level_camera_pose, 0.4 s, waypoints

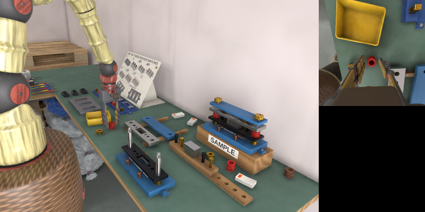R -226 537 1073, 0 100 0, 84 0 55, 47. Base. Camera 570, 1 38 92, 100 -2 0
R443634518500600500584500555047 B500500500

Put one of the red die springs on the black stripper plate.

R443634518500600500584500555018
